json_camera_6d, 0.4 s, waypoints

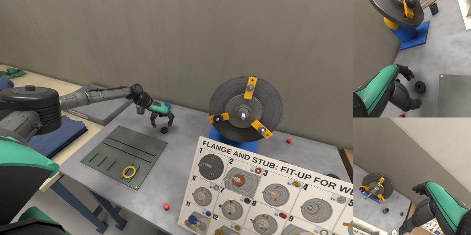R 336 -196 183, 1 76 65, 43 -59 68, 96, tips 15 -12 123, 21 106 124, 4 106 125, -13 107 122, -28 104 102. L -72 34 763, 0 75 66, -97 16 -18, 58, tips 15 -10 124, 23 -83 125, 6 -83 125, -10 -40 66, -21 -39 59. Base. Head 26 39. Camera 567, -1 -76 -65
{"right": {"position": [0.336, -0.196, 0.183], "rotation": [-0.902, -0.274, 0.335, 0.432, -0.589, 0.683], "gripper": 0.096, "thumb": [0.015, -0.012, 0.123], "index": [0.021, 0.106, 0.124], "middle": [0.004, 0.106, 0.125], "ring": [-0.013, 0.107, 0.122], "little": [-0.028, 0.104, 0.102]}, "left": {"position": [-0.072, 0.034, 0.763], "rotation": [0.238, 0.638, -0.732, -0.971, 0.159, -0.177], "gripper": 0.058, "thumb": [0.015, -0.010, 0.124], "index": [0.023, -0.083, 0.125], "middle": [0.006, -0.083, 0.125], "ring": [-0.010, -0.040, 0.066], "little": [-0.021, -0.039, 0.059]}, "base": [0.000, 0.000, 0.000], "head": [0.447, 0.684]}

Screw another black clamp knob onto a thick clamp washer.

{"right": {"position": [0.335, -0.195, 0.183], "rotation": [-0.902, -0.274, 0.334, 0.432, -0.589, 0.683], "gripper": 0.096, "thumb": [0.015, -0.012, 0.123], "index": [0.021, 0.106, 0.124], "middle": [0.004, 0.106, 0.125], "ring": [-0.013, 0.107, 0.122], "little": [-0.028, 0.104, 0.102]}, "left": {"position": [-0.072, 0.038, 0.766], "rotation": [0.241, 0.638, -0.731, -0.971, 0.161, -0.180], "gripper": 0.058, "thumb": [0.015, -0.010, 0.124], "index": [0.023, -0.083, 0.125], "middle": [0.006, -0.083, 0.125], "ring": [-0.010, -0.040, 0.066], "little": [-0.021, -0.039, 0.059]}, "base": [0.000, 0.000, 0.000], "head": [0.446, 0.684]}
